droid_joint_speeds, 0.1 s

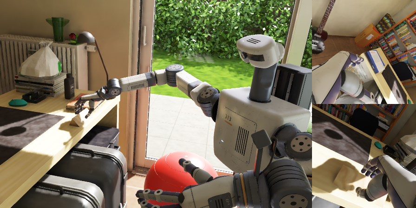R joints 55 99 -69 83 70 -26 48, 493 -723 41, 35 -1 -94, 71 -64 27, 38, tips 15 21 124, 21 76 125, 4 74 125, -13 77 122, -28 74 109. L joints 48 37 8 107 73 -85 84, 578 261 307, 25 -95 -18, -93 -29 25, 96, tips 15 12 123, 21 -106 124, 4 -106 125, -13 -107 122, -28 -104 102. Torso joints 512. Base. Camera 836 668 643, -46 -82 -35, -88 47 7

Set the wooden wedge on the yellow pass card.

[-0.03, -0.02, -0.06, 0.00, -0.15, 0.06, 0.18, 0.63, 0.000, 0.000, 0.000, 0.000, 0.024, 0.001, 0.000, 0.000, 0.000, 0.000, -0.015, -0.004, 0.003, -0.013, 0.001, 0.00, 0.00, 0.00, 0.00, 0.00, 0.00, 0.00, 0.00, 0.000, 0.000, 0.000, 0.000, 0.000, 0.000, 0.000, 0.000, 0.000, 0.000, 0.000, 0.000, 0.000, 0.000, 0.000, 0.000, 0.000, 0.000, 0.00]
